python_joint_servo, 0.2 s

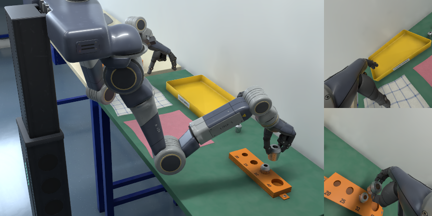R joints 21 29 -3 91 12 -83 -15, 555 -315 107, 1 0 -100, 100 0 1, 34, tips 15 24 124, 23 73 125, 6 72 125, -10 43 56, -22 42 51. L joints 27 23 0 109 16 -98 -20, 470 332 146, 0 0 -100, -100 0 0, 96, tips 15 12 123, 23 -106 124, 6 -106 125, -10 -40 67, -21 -39 60. Torso joints 653. Base. Camera -283 -1157 858, 40 78 -48, 90 -44 2
right.servo_j([0.364, 0.498, -0.055, 1.585, 0.214, -1.453, -0.265])
right.gripper.move(0.034)
right.move_thumb(0.015, 0.024, 0.124)
right.move_index(0.023, 0.073, 0.125)
right.move_middle(0.006, 0.072, 0.125)
right.move_ring(-0.010, 0.043, 0.056)
right.move_little(-0.022, 0.042, 0.051)
left.servo_j([0.469, 0.394, -0.003, 1.908, 0.281, -1.703, -0.342])
left.gripper.move(0.096)
left.move_thumb(0.015, 0.012, 0.123)
left.move_index(0.023, -0.106, 0.124)
left.move_middle(0.006, -0.106, 0.125)
left.move_ring(-0.010, -0.040, 0.067)
left.move_little(-0.021, -0.039, 0.060)
torso.move(0.653)
base.move(0.000, 0.000, 0.000)

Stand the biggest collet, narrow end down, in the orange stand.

right.servo_j([0.456, 0.491, -0.014, 1.569, 0.270, -1.460, -0.390])
right.gripper.move(0.019)
right.move_thumb(0.017, 0.043, 0.119)
right.move_index(0.023, 0.062, 0.123)
right.move_middle(0.005, 0.064, 0.122)
right.move_ring(-0.010, 0.044, 0.055)
left.move_ring(-0.010, -0.040, 0.066)
left.move_little(-0.022, -0.039, 0.060)
